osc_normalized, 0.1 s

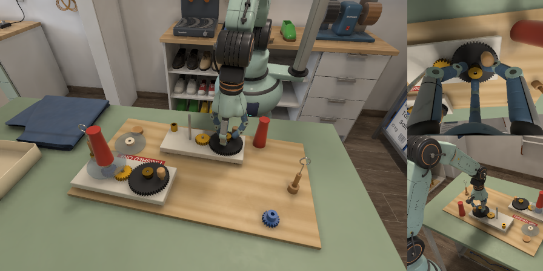R 427 3 896, 1 1 -100, 50 86 1, 34, tips 0 -25 146, 22 12 146, -22 12 147. Base. Camera 924 84 1318, -73 -22 -65, -30 95 1

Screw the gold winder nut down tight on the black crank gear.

[-0.005, 0.001, -0.001, 0.002, 0.001, 0.350, 0.52, 0.000, 0.000, 0.000, 0.000, 0.000, 0.000, 0.000, 0.000, 0.000, 0.000, 0.000, 0.000]
